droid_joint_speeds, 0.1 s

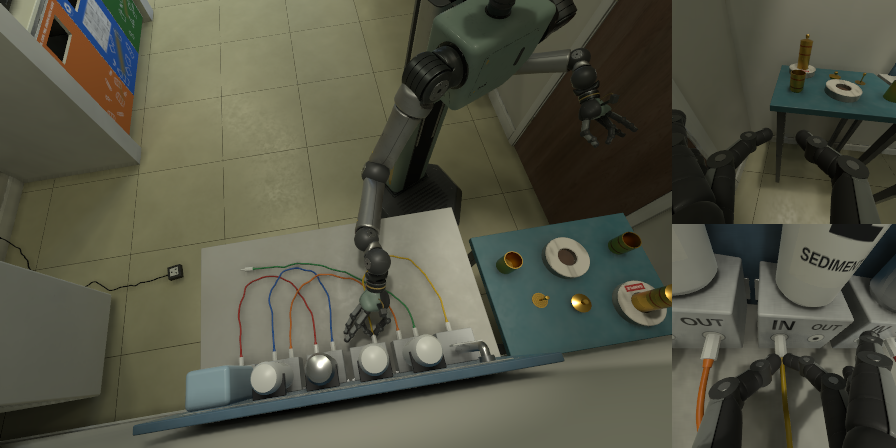R joints 1 26 42 91 -30 -52 106, 520 -709 50, 62 -47 -63, -41 -88 25, 0, tips 0 -12 144, 23 88 141, 0 6 145, -23 78 145. L joints -25 5 47 137 -68 -14 129, 430 319 132, 89 -32 -34, -34 -94 -2, 26, tips 0 23 145, 23 -102 129, 0 -21 147, -23 -100 132. Torso joints 752. Base. Camera 578 -814 1138, -36 17 -92, 53 84 -5

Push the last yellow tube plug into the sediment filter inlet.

[-0.04, -0.03, 0.06, 0.07, -0.05, -0.03, 0.02, 1.00, 0.000, -0.031, 0.009, 0.000, 0.021, -0.011, 0.000, 0.037, 0.026, 0.000, 0.026, -0.010, 0.01, 0.01, 0.00, -0.01, 0.00, 0.00, 0.00, 0.80, 0.000, 0.000, 0.000, 0.000, 0.000, 0.000, 0.000, 0.000, 0.000, 0.000, 0.000, 0.000, 0.000, 0.000, 0.000, 0.00]
